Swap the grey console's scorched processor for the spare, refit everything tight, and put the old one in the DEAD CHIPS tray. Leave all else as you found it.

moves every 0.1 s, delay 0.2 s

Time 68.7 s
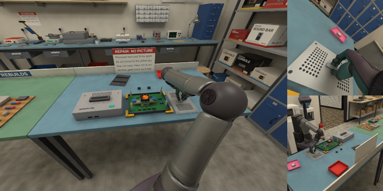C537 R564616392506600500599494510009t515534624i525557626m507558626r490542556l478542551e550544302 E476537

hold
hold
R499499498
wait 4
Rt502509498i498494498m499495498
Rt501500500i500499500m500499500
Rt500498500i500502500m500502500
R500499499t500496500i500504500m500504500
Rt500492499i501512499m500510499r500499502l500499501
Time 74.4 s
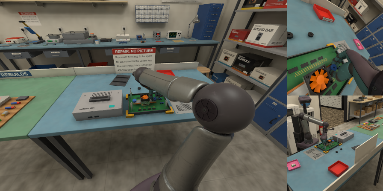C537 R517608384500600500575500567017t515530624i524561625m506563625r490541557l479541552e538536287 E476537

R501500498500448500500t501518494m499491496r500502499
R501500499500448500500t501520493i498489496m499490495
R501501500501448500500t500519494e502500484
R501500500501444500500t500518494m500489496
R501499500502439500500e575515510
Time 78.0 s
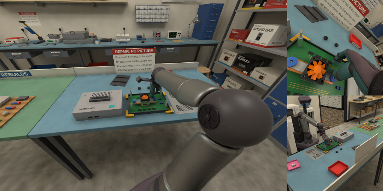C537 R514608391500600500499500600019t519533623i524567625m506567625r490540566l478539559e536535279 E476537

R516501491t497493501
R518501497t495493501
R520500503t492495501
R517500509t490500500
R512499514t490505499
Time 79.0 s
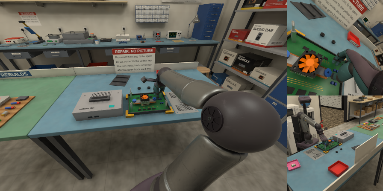C537 R520608392500600500499500600028t509524624i524567625m506567625r490540566l478539559e540536281 E476537

R482500495t507502500
R484500489t508499501
R490500484t508495501
R497500482t506492502
R504501483t503490502
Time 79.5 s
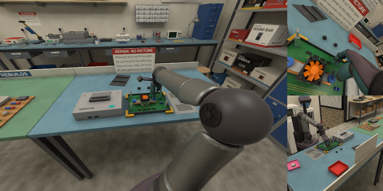C537 R514608392500600500499500600017t514535622i524567625m506567625r490540566l478539559e537535280 E476537

R511501486t500489502
R516501490t497489502e493498489
R520501496t495491502
R520500503t492494501
R517500509t491499500
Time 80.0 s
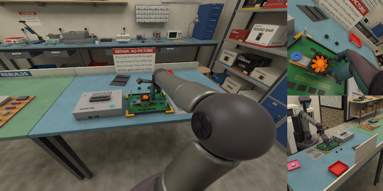C537 R516608387500600500499500600028t522524625i524567625m506567625r490540566l478539559e533534275 E476537

R511500514t491504499
R504500516t494508499
R497500515t497510499
R490500513t501510499
R485500507t503508499
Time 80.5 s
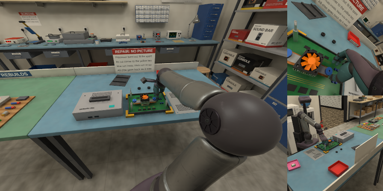C537 R521608391500600500499500600032t510520625i524567625m506567625r490540566l478539559e539535279 E476537

R482499502t505507499
R482499495t507505499
R484500489t508500500
R489501487t508496501
R494501489t507493502
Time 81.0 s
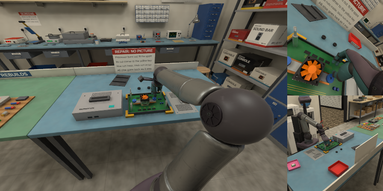C537 R515608393500600500499500600018t511534622i524567625m506567625r490540566l478539559e538535281 E476537

Rt504491503
Rt501490503
Rt498495501
Rt497499500
Rt496500499
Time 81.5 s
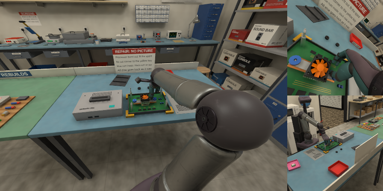C537 R513608390500600500499500600026t519526625i524567625m506567625r490540566l478539559e536535279 E476537

Rt496500500
R501499499t495500500
R503499495t495500500
R506499490
R511499488t495499499
R515500489t494499499
R519500494t492497500
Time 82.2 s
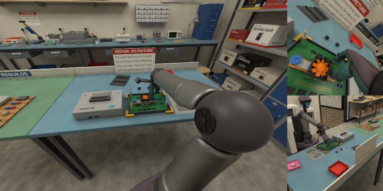C537 R514608389500600500499500600024t518528624i524567625m506567625r490540566l478539559e534534276 E476537

R522500500e506501499
R520499507t489501499e516502506
R515499513t491506499e522504512
R507499516t496507499e521504516
R499500516t502504500e518505518
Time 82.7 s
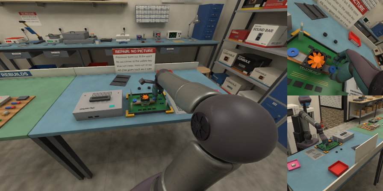C537 R520608388500600500499500600031t511521625i524567625m506567625r490540566l478539559e535534276 E476537

R492500513t505501500e512504516
R487500510t506500500e507503513
R484500504t506500500e500501507
R481500498t507500501e495499502
R482500491t508498501e490497494
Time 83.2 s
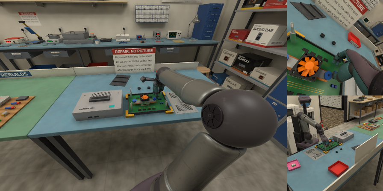C537 R518608394500600500499500600024t509528623i524567625m506567625r490540566l478539559e540536282 E476537

R486500486t509495502
R493501482t507491502
R501501481t504490502
R508501484t500490501
R513500488t498493501
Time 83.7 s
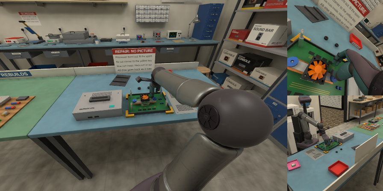C537 R514608390500600500499500600022t520530624i524567625m506567625r490540566l478539559e536535278 E476537

R517500494t496496500
R519500500t494498500
R518499506t493500500
R514499512t492504500
R506499515t495507499
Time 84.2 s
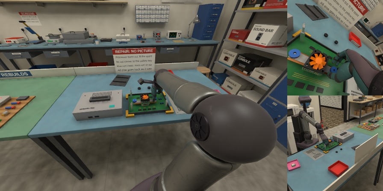C537 R519608387500600500499500600034t517518625i524567625m506567625r490540566l478539559e533534275 E476537

R499500516t498508499
R492500513t501506499
R487500510t503504499
R483500504t504503500
R482500498t505501500
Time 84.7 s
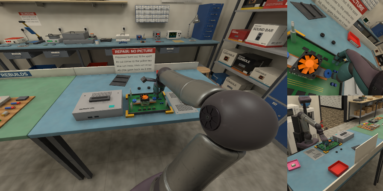C537 R520608393500600500499500600026t510527624i524567625m506567625r490540566l478539559e539536281 E476537

R484500491t505497501
R488500486t505495501
R494500483t503492502
R501500482t500491502
R509499481t498492502
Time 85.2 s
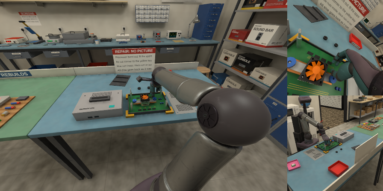C537 R514608391500600500499500600021t518531623i524567625m506567625r490540566l478539559e536535279 E476537

R514497480
R513497484t496498500
hold
Rt498502499
Rt499508499i500495500m500495500
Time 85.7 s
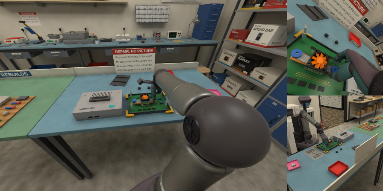C537 R517607385500600500499500600029t516523625i524567625m506567625r490540566l478539559e526533272 E476537

hold
Rt500506500i500495500m500495500
Rt501500500i500499500
Rt501507498i499496499m500497498r500500499
Rt502515495i498492497m500493496r500500497l501500498
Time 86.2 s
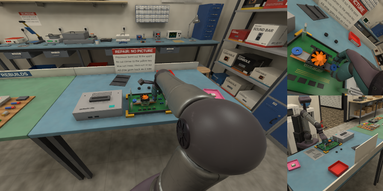C537 R517607384500600500499500600020t515528625i524564626m506563626r490540566l478539559e526533271 E476537

R500500499500499500500t502522492i498489496m500490495
R500500500500486500500t502520493r500500497l501501497
R501500500500471500500i498489497m500491497r500500497e526502507
R501499500500461500500t501519494r500500497l501500498
R501498500501462500500r500500497l500500498
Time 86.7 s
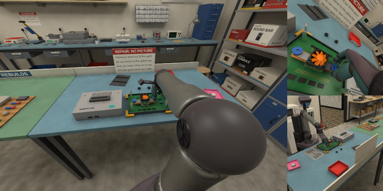C537 R517607384500600500493500600016t515531624i524562625m506562624r490540563l479540557e528533272 E476537

R501497499501467500500
R501496499501471500500r500500497l500500498e549511514
R501497499500477500500
R501498500500485500500r500501498l500501498
hold
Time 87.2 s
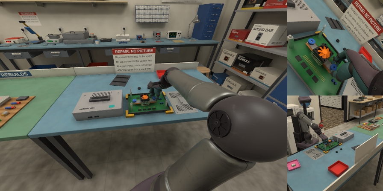C537 R517607384500600500446500584017t515531624i524562626m506562625r491540558l479540553e546537277 E476537

hold
Rm500490496r499501499l500501499
hold
hold
R500495499r500501499
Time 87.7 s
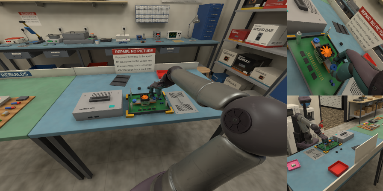C537 R517607384500600500440500580017t515531624i524562626m506562625r490542557l478542552e549538279 E476537

R500490501
R501482508500503500500
R503476518500506500500
R505474536500511500500
R507475552500515501500
R509481564500519501500
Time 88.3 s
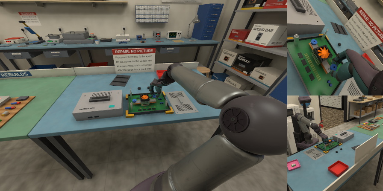C537 R518600389500600500445500583017t515531624i524562626m506562625r490542556l478542551e548538281 E476537

R510488571500521500500
R510498572500522500500
R509507572501522499500
R508521566501521499500
R507532557501518499500e493525551
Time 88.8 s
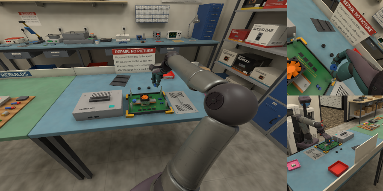C537 R521596412499600499466501594017t515531624i524562626m506562625r490542556l478542551e549544303 E476537

R506539542501513499500e496522538
R504540527501509500500
R503535514
R501529506
R501522501
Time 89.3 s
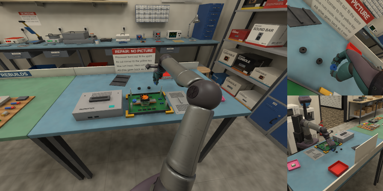C537 R523608431500600499486501599017t515531624i524562626m506562625r490542556l478542551e547552318 E476537

R500517500
hold
R500505499
hold
hold
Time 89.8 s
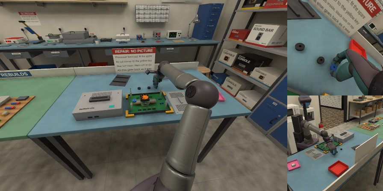C537 R524616432500600500487500599017t515531624i524562626m506562625r490542556l478542551e548553319 E476537

Rt501515496i499492497m500493497
R500499499t500505499i500497499m500498499
Rt500499500i500501500m500501500
Rt500497500i499504500m500503500
Rt500495500i499505500m500505500
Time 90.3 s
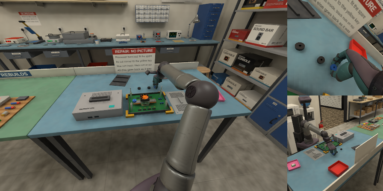C537 R524616433500600500487500599018t514529624i524562625m506563625r490542556l478542551e547553319 E476537

R500496499t500491500i499510500m500510500r500500503l500499501
R499483497500501500500t501494500i500508500m500508500r500499504l501498505
R496468493500502500500i500504500r500500505l500499504
R485458479500506500500m500501500r500499504l500499503
R474456465500510500500r500500504l500500502
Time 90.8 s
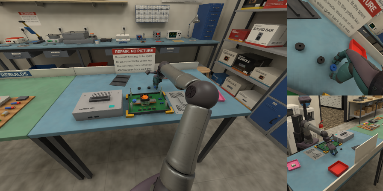C537 R524614432500600500487500599036t515521624i523573625m506572625r490542559l479540554e547552318 E476537

R463461451500514500500r500500502
R458466444500516500500r500500502l501500502
R456472440500517500500r500500502
R455477438500518500500l500500502e469477448
R455481437500519500500r500499501
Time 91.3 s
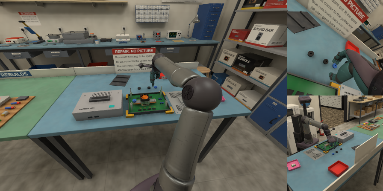C537 R512599418500600500502500600037t515521624i523572625m506573625r490541564l479540557e535540302 E476537

R454486437500519500500r500499501
R454492437500519500500l501499501
R455500438500518500500
R462514446499515500500
R470524457499512500500
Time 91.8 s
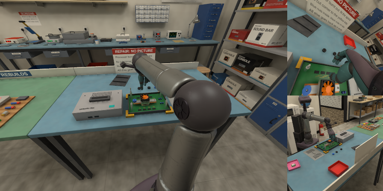C537 R493593391500600501529500596037t515521624i523572625m506573625r490540566l479539560e526534283 E476537

R482523474499508500500
R491515487
R497506495
hold
hold
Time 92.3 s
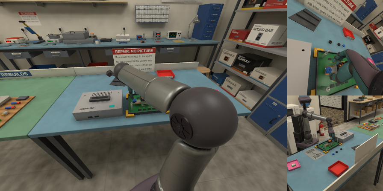C537 R485600380500600500540500592037t515521624i523572625m506573625r490540566l479539560e524534280 E476537

hold
hold
hold
hold
R502499500
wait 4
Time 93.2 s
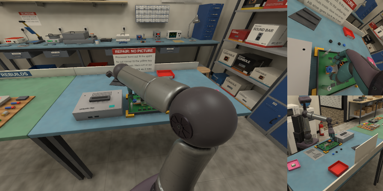C537 R485600380500600500540500592037t515521624i523572625m506573625r490540566l479539560e524534280 E476537

R501508499
R501516499
R501521499
R501520500t500505500i500495500m500495500
R501515499
R500510499i500495500m500495500
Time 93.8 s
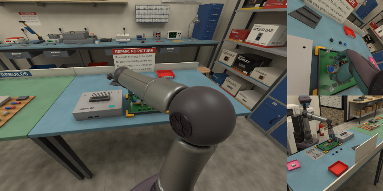C537 R485606380500600500540500592032t515523624i523570626m506570625r490540566l479539560e524534281 E476537

Rt500504500i500495500m500495500
Ri500495500m500495500
Rt500503500i500495500m500495500
Rt500504500i500494500m500495500
Rt500499500i500499500m500495500
